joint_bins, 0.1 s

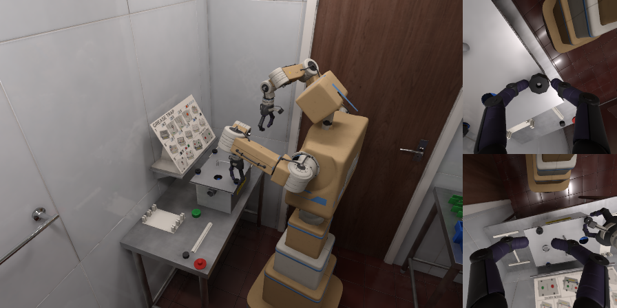R joints 136 9 -102 94 -84 44 87, 349 -118 431, 0 0 -100, 9 100 0, 33, tips 0 -25 130, 0 24 130. L joints 105 4 -111 88 -70 15 152, 395 94 209, 0 0 -100, -93 37 0, 36, tips 0 26 146, 0 -26 147. Torso joints 577. Base. Camera -233 1130 1173, 45 -70 -55, -84 -54 0

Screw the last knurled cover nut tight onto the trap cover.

128 128 128 128 128 128 128 66 128 128 128 128 128 128 128 128 128 127 128 128 127 72 128 128 128 128 128 128 128 128 128 128
